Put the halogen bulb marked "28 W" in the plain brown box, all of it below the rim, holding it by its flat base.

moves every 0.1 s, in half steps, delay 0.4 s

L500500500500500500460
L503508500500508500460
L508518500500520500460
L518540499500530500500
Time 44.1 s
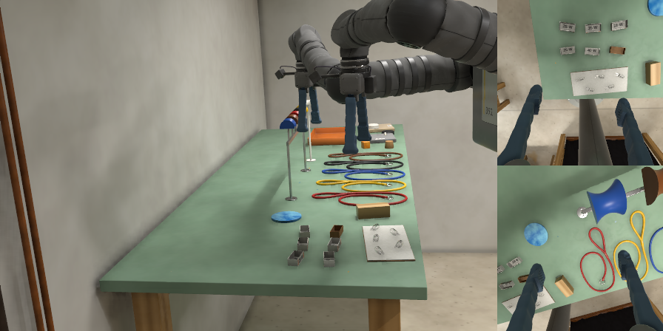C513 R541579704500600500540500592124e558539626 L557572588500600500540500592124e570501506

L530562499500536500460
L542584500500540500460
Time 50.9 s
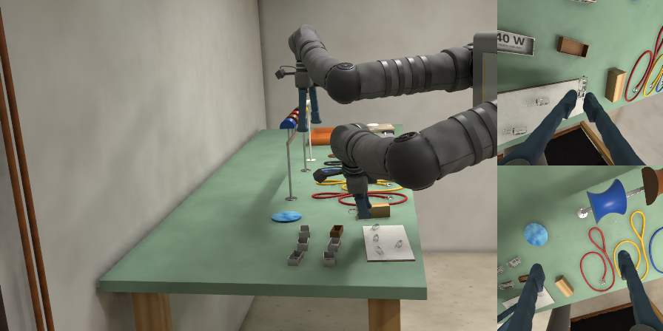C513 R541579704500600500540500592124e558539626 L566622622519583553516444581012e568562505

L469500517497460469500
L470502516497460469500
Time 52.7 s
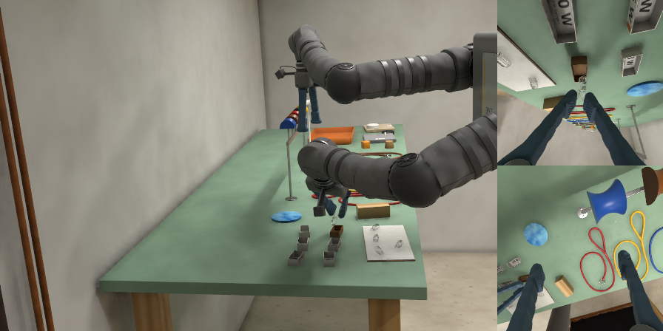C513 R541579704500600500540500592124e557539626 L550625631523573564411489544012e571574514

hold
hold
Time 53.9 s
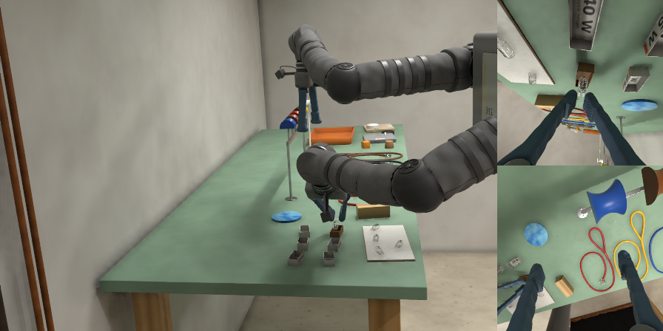C513 R541579704500600500540500592124e558539626 L549628631524573564406500535012e572577515

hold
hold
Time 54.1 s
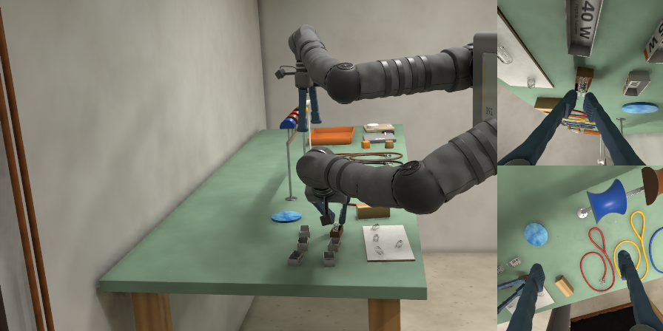C513 R541579704500600500540500592124e558539626 L549630630524573564406500535012e573577515

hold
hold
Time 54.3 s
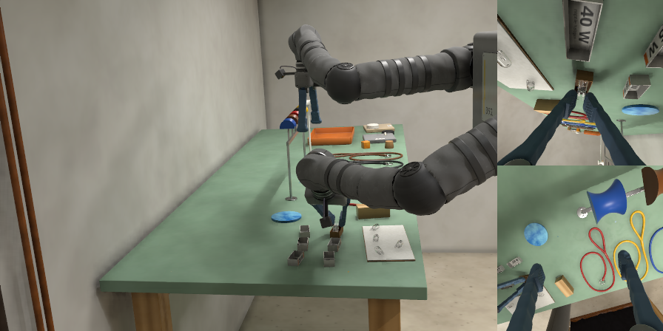C513 R541579704500600500540500592124e558539626 L549631630524573564406500535012e573578515

L500500500500500500510
L500500500500500500509
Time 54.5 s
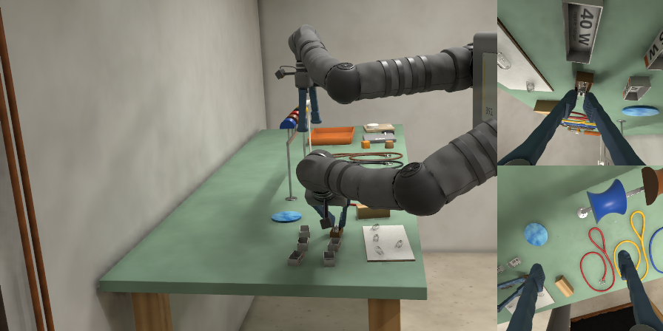C513 R541579704500600500540500592124e558539626 L549632630524573564406500535012e573578515

hold
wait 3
L500494500
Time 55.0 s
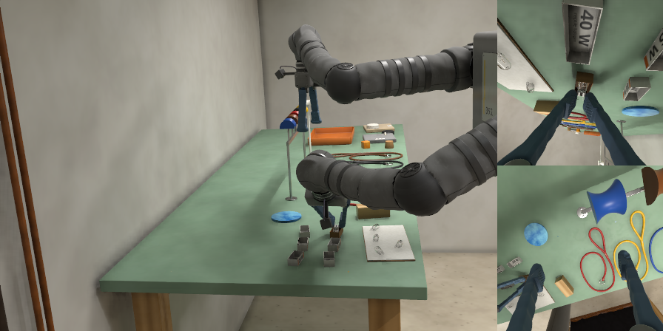C513 R541579704500600500540500592124e558539626 L549632630524573564406500535012e573578515

L500482500
L497462494
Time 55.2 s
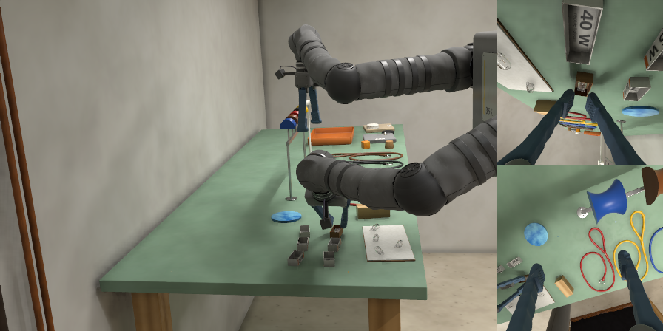C513 R541579704500600500540500592124e558539626 L549632630524573564406500535021e573578515

L496442487
L490422476500500500539
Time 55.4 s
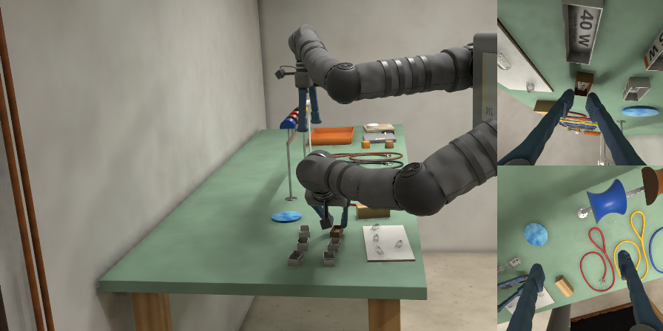C513 R541579704500600500540500592124e558539626 L549632630524573564406500535021e573578515

L484408462
L483410455
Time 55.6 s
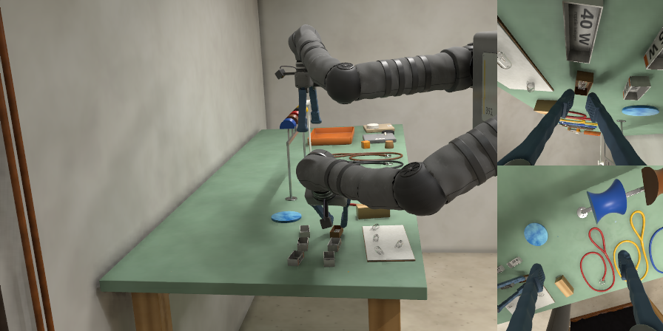C513 R541579704500600500540500592124e558539626 L549630630524573564406500535021e573577514

L484422456
L489446466
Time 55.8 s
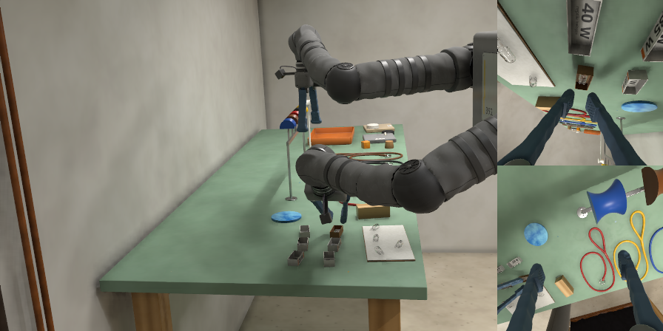C513 R541579704500600500540500592124e558539626 L549627629524573564406500535021e572576513

hold
L496486490
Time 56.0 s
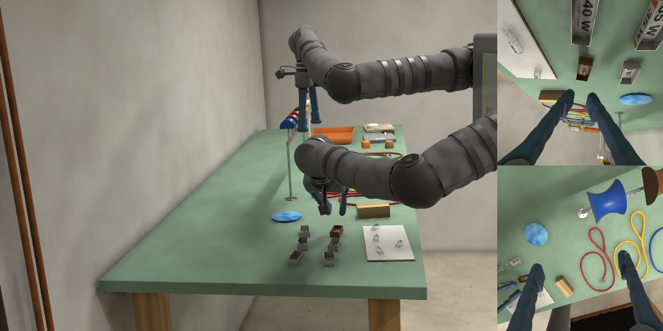C513 R541579704500600500540500592124e557539626 L548620627524573564406500535021e571572511

hold
hold
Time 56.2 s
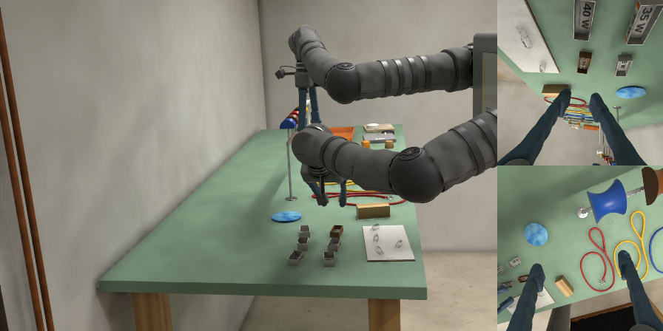C513 R541579704500600500540500592124e557539626 L546613623524573564406499535045e570569507

hold
hold
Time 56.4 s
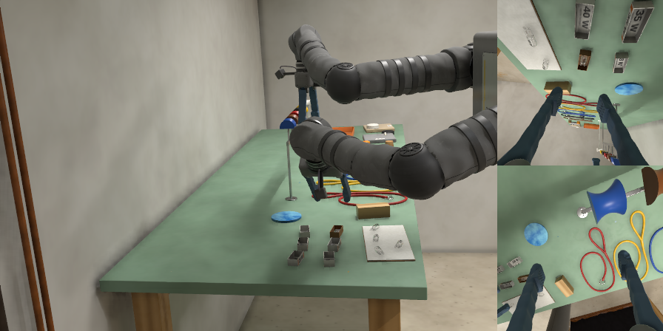C513 R541579704500600500540500592124e557539626 L546610621524573564406500535060e569567505

hold
hold
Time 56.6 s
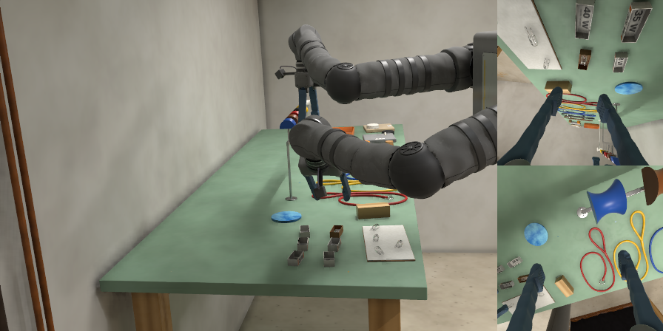C513 R541579704500600500540500592124e558539626 L546609620524573564406500535060e569566505

hold
hold
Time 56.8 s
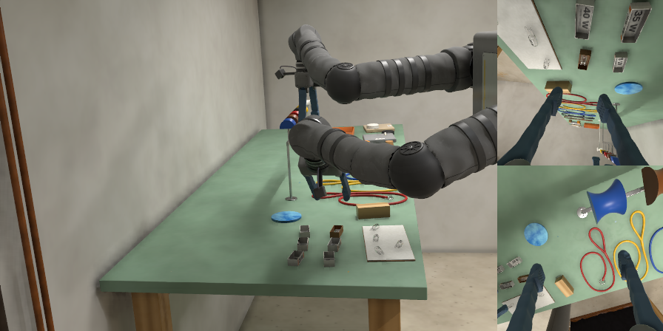C513 R541579704500600500540500592124e558539626 L546609620524573564406500535060e569566505

hold
hold
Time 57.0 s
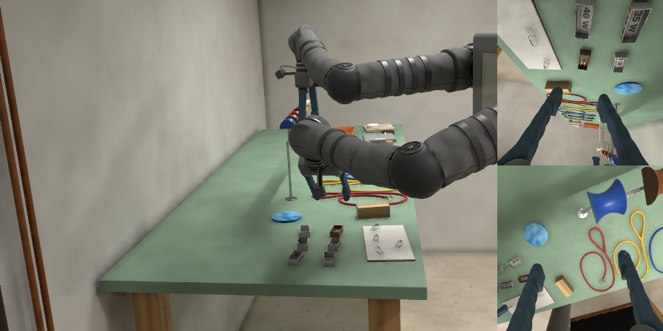C513 R541579704500600500540500592124e558539626 L546609620524573564406500535060e569566505

hold
hold
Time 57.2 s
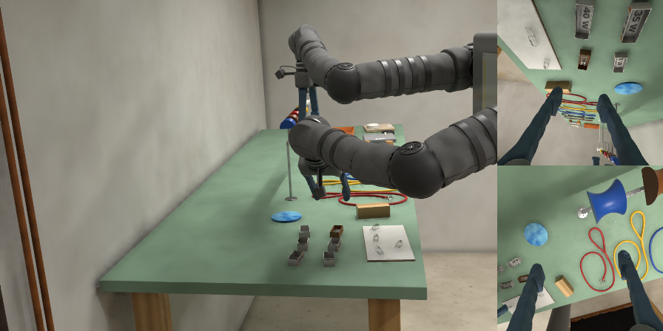C513 R541579704500600500540500592124e557539626 L546609620524573564406500535060e569566505

hold
hold
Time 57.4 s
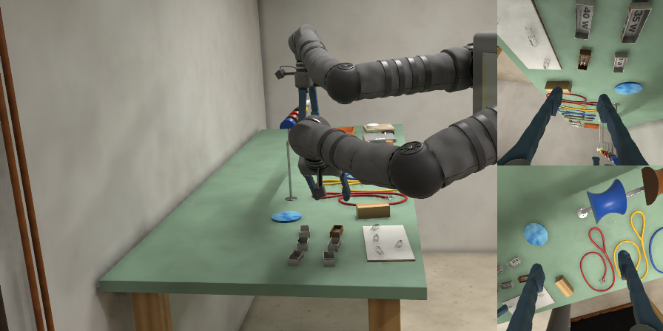C513 R541579704500600500540500592124e557539626 L546609620524573564406500535060e569566505

done
